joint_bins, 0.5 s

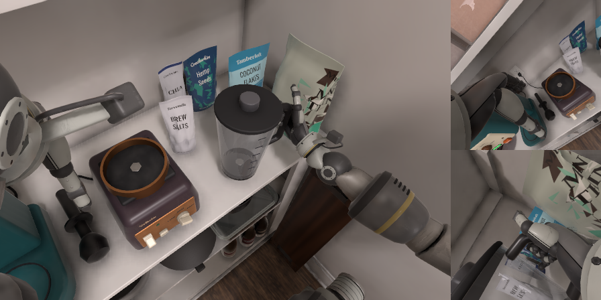R joints 4 -1 -6 86 28 9 75, 603 -124 198, 75 61 25, 65 -76 -9, 0, tips 68 67 60, 17 31 59, 4 32 57, -8 30 52, -21 28 83. L joints 59 54 -38 113 56 -94 40, 538 262 398, 0 0 -100, -100 0 0, 81, tips 13 10 103, 18 -89 104, 3 -89 105, -11 -90 102, -24 -88 86. Torso joints 392. Camera 312 223 652, 45 -36 -82, -61 -79 1

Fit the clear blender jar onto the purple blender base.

128 126 130 139 128 116 126 0 128 128 128 128 129 125 128 128 125 128 128 127 128 128 128 128 128 128 128 128 128 128 255 128 128 128 128 128 128 128 128 128 128 128 128 128 128 128 128
